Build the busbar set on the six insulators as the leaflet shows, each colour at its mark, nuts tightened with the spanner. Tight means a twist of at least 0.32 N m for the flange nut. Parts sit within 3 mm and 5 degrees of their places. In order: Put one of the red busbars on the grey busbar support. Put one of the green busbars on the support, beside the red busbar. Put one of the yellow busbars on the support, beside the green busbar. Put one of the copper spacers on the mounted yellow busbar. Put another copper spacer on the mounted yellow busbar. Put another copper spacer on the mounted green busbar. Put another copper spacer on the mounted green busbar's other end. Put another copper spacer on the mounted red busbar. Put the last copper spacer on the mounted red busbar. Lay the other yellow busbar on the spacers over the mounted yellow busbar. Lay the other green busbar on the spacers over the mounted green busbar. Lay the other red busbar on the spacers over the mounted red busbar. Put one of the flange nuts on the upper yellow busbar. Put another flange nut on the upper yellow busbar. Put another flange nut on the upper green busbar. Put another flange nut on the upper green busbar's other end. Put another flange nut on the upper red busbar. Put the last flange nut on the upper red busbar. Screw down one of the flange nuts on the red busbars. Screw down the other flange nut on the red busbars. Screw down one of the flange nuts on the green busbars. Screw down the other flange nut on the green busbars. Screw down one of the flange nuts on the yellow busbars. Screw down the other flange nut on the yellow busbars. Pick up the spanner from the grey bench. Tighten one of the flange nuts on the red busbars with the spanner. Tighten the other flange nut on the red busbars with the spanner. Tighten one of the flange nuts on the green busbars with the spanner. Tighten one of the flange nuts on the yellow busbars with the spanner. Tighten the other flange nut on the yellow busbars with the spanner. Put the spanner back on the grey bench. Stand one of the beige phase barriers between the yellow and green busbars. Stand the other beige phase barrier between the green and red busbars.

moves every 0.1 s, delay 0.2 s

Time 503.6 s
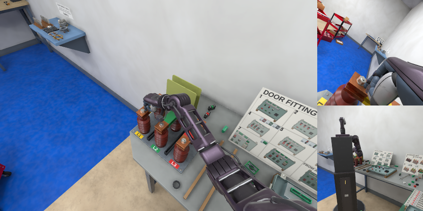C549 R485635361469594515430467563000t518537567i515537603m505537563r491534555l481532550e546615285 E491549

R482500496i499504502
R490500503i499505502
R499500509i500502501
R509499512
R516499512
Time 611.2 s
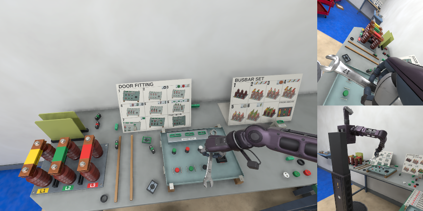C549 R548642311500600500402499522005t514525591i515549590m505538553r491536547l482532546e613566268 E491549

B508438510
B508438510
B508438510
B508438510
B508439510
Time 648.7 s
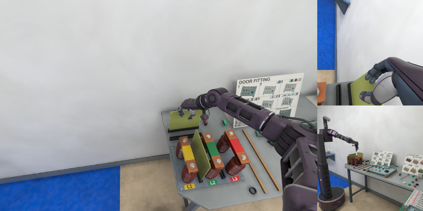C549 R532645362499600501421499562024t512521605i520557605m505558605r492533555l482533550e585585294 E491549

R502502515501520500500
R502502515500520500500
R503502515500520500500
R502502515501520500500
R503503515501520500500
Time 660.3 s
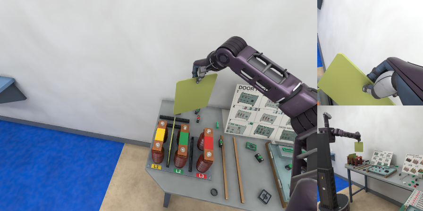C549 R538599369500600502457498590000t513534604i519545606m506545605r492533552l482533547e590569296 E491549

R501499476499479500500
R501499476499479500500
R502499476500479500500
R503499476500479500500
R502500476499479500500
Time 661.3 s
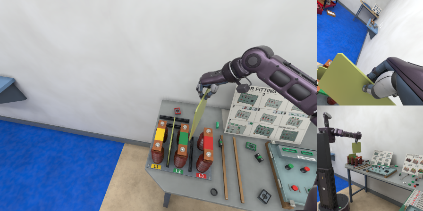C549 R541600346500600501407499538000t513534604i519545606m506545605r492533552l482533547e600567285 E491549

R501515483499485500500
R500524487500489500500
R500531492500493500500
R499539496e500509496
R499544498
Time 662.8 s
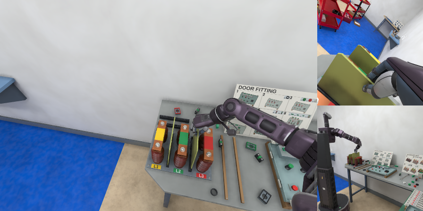C549 R542648339500600500401500514000t513534604i519545606m506545605r492533552l482533547e595585282 E491549

hold
hold
R499498500
hold
hold
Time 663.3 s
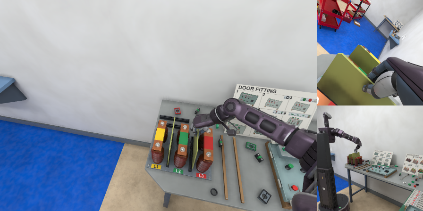C549 R542647339500600500401500514000t513534604i519545606m506545605r492533552l482533547e595585282 E491549

hold
R498499499
R498500500
R498500500
R498500500
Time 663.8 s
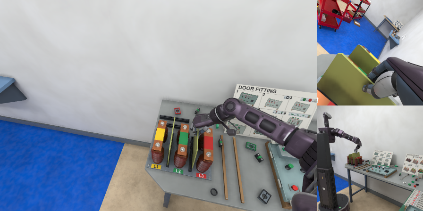C549 R542648339500600500401500514000t513534604i519545606m506545605r492533552l482533547e595585282 E491549

R497500499
R497501499
hold
hold
R499499500
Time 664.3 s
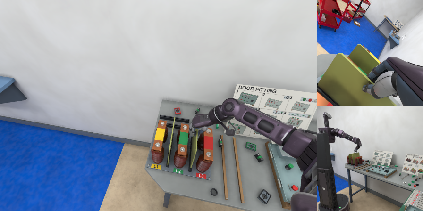C549 R542649339500600500401500514000t513534604i519545606m506545605r492533552l482533547e594586283 E491549

hold
hold
hold
hold
hold
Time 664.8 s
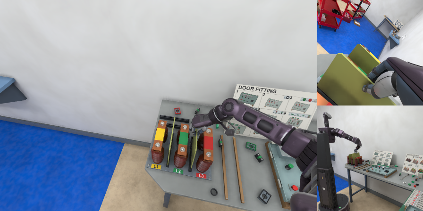C549 R542649340500600500401500514000t513534604i519545606m506545605r492533552l482533547e594586283 E491549

R499499498
R499501498
R499504499
R499506499
R499504499
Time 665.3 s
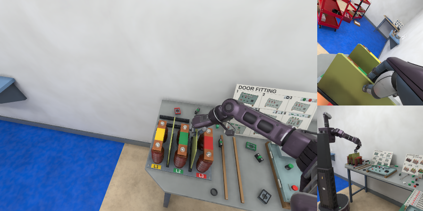C549 R542650340500600500401500514000t513534604i519545606m506545605r492533552l482533547e594586283 E491549

hold
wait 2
R500500500
R500497499
R499495499
R499493499
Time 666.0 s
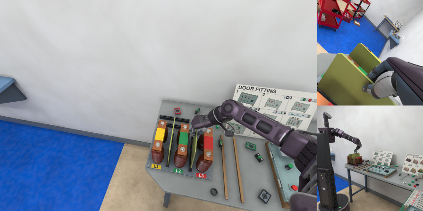C549 R542650340500600500401500514000t513534604i519545606m506545605r492533552l482533547e594586283 E491549

hold
R499496499
hold
hold
hold
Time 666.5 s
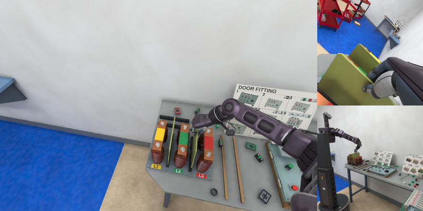C549 R542648340500600500401500514000t513534604i519545606m506545605r492533552l482533547e594586283 E491549

R498499499
hold
R497499499
R497499499500499500500
hold
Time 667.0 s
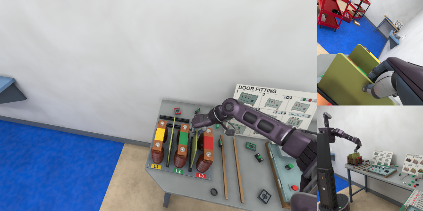C549 R541648339500600500401500514000t513534604i519545606m506545605r492533552l482533547e594586283 E491549

R498499499
hold
R498499498
hold
hold
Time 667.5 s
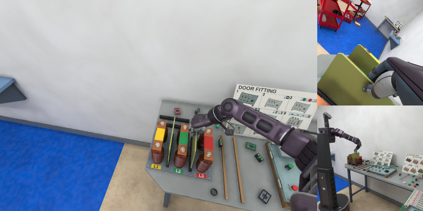C549 R541649339500600500401500513000t513534604i519545606m506545605r492533552l482533547e594586283 E491549

R499498499
hold
hold
hold
R500499499
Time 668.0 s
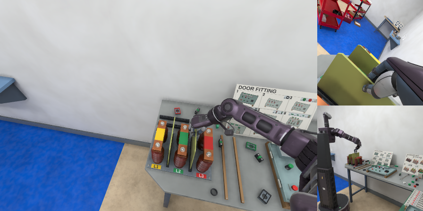C549 R541649339500600500401500513000t513534604i519545606m506545605r492533552l482533547e594586283 E491549

R500500499
R500501499
R499504500
R499506500
R498504499
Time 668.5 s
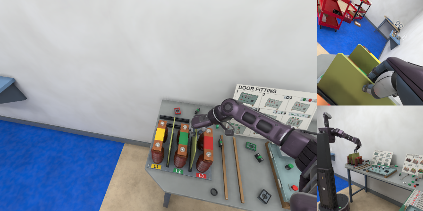C549 R541649339500600500401500513000t513534604i519545606m506545605r492533552l482533547e593587283 E491549

hold
hold
hold
R502502498
R504505498
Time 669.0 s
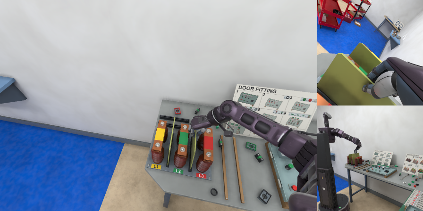C549 R541651339500600500401500513000t513535604i519545606m506545605r492533552l482533547e593587283 E491549

R506508498
R505508498
R503508498
R501505499
R499502499
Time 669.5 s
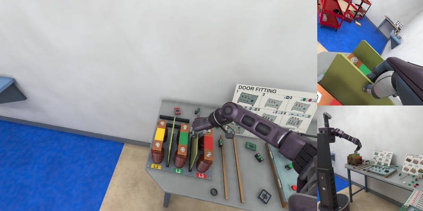C549 R543655339500600500401500513000t513534604i519545606m506545605r492533552l482533547e593589282 E491549

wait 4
R500500499
hold
hold
hold
Rt503520491i498489495m498491495
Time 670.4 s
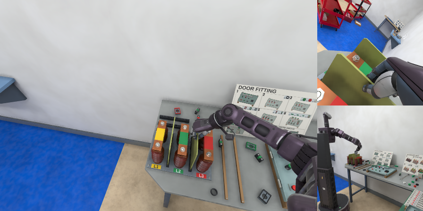C549 R544656339500600500401500513000t513534604i519546606m505545605r492533552l482533547e592589282 E491549

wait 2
Rt501499500i500501500m500501500
R499500499t502499500
Rt503499500i500501500
Rt503499500i500501500m501501500
Rt502499500
Ri500501500
R499500499t499499499i500501500m501501500
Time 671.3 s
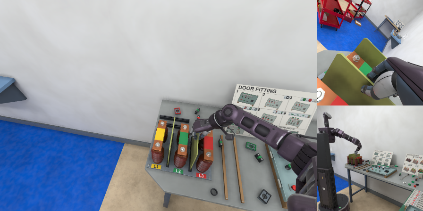C549 R544656339500600500401500513004t516531605i519548606m506547605r492533552l482533547e592589282 E491549

Rm500501500
Rt498498500i500501500m500501500
Rt498496501m500501500
Rt498496501i500501500m500501500
Rt499497500m500501500
Rt499497500i500501500m500501500
R499496499t500497500m500501500
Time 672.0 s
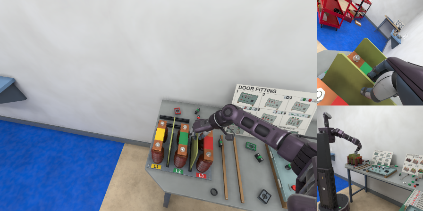C549 R544656339500600500401500513010t514527605i519549606m507549605r492533552l482533547e592589282 E491549

R499488499t500496500i500501500m500501500e505491501
R500481500m500501500
R499478499t499496500i500501500m500501500
R499475499t499496500m500501500
R499471499t499496500i500501500m500501500
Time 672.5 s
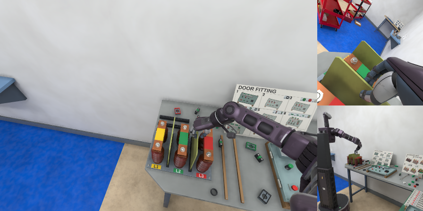C549 R544650339500600500401500513016t513522605i519551606m507550605r492533552l482533547e595586282 E491549

R499475500m500501500
R499487499t500499500i500501500m500501500
Rm500501500
R499499499i500501500m500501500
Rm500501500
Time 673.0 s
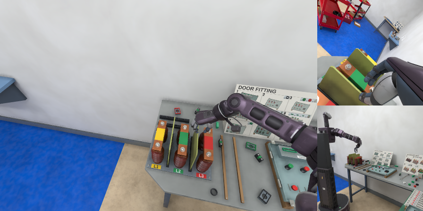C549 R544641339500600500401500513021t513518605i519552606m507552605r492533552l482533547e597582282 E491549

R499497499i501509500m499509501r500500502l500500501
R499487498t500488500i501518500m499520501
R500475494t500476500i501530500m499528501l500500501
R502470485t500474498i500528498m499527499r500500502l500500501
R505473475m499518499l500500502
R508482462
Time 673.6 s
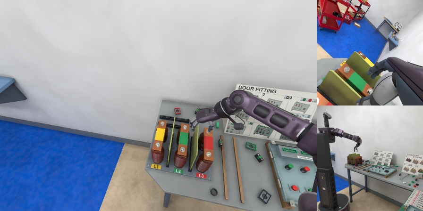C549 R544634336500600500401500513072t512497605i520583606m506581606r492533554l482533549e600578280 E491549

R509491455
R508497457t500499500
R506499467
R503500481
hold
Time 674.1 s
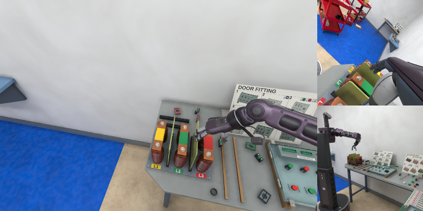C549 R548629318500600501401500513081t512489603i520589604m505589606r492533555l482533550e610566267 E491549

hold
hold
hold
hold
R499500500
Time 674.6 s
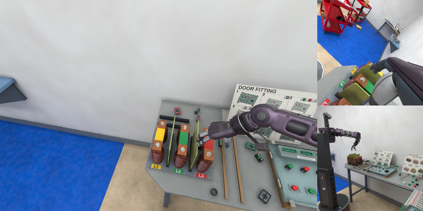C549 R549629316500600500401500513081t512490603i520589604m505589606r492533555l482533550e611565266 E491549

hold
hold
hold
hold
hold
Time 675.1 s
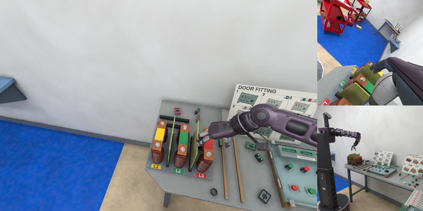C549 R549629316500600500401500513081t512490603i520589604m505589606r492533555l482533550e610565266 E491549

hold
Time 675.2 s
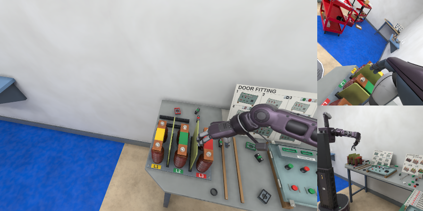C549 R549629316500600500401500513081t512490603i520589604m505589606r492533555l482533550e610565266 E491549

hold
hold
hold
hold
hold
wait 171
done
